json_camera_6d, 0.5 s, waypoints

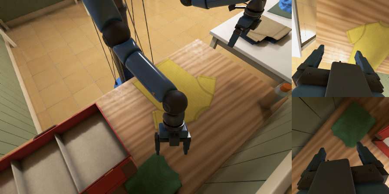R 98 204 567, 5 84 54, -100 3 4, 94. L 455 -287 736, 5 51 86, -76 57 -30, 94. Base. Camera 1574, -5 -51 -86
{"right": {"position": [0.098, 0.204, 0.567], "rotation": [-0.013, 0.543, -0.840, -0.999, 0.033, 0.037], "gripper": 0.094}, "left": {"position": [0.455, -0.287, 0.736], "rotation": [0.648, 0.636, -0.418, -0.760, 0.575, -0.303], "gripper": 0.094}, "base": [0.000, 0.000, 0.000]}

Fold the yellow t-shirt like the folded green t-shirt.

{"right": {"position": [0.143, 0.144, 0.591], "rotation": [0.075, 0.549, -0.833, -0.993, 0.113, -0.015], "gripper": 0.038}, "left": {"position": [0.412, -0.299, 0.752], "rotation": [0.645, 0.606, -0.465, -0.760, 0.576, -0.302], "gripper": 0.047}, "base": [0.000, 0.000, 0.000]}
